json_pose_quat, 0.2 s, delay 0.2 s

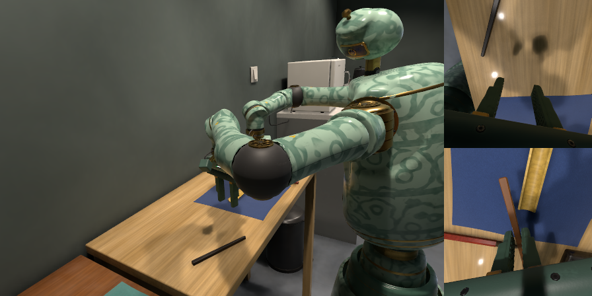R 466 26 64, -1 0 -100, 91 41 -1, 12. L 417 321 85, 0 -1 -100, 96 -27 0, 42. Base. Camera 53 897 448, 52 -80 -30, -85 -52 -6
{"right": {"position": [0.466, 0.026, 0.064], "rotation": [0.002, -0.544, -0.839, 0.003], "gripper": 0.012}, "left": {"position": [0.417, 0.321, 0.085], "rotation": [0.003, 0.798, 0.603, -0.004], "gripper": 0.042}, "base": [0.000, 0.000, 0.000]}

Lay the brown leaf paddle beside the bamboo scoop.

{"right": {"position": [0.481, 0.112, 0.055], "rotation": [0.000, -0.694, -0.720, 0.000], "gripper": 0.000}, "left": {"position": [0.392, 0.410, 0.091], "rotation": [-0.002, 0.827, 0.563, -0.004], "gripper": 0.039}}
